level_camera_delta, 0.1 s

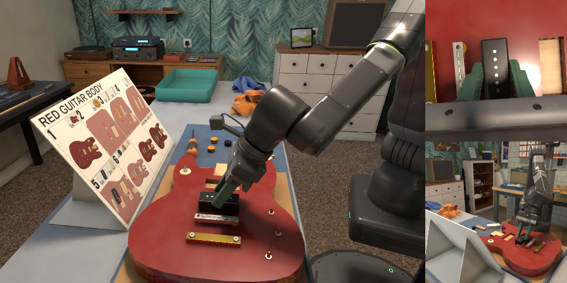R 14 381 478, -47 88 6, 12 0 99, 34. Camera 471, 0 47 88, 100 0 0

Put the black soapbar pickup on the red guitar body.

R500505500500501500490
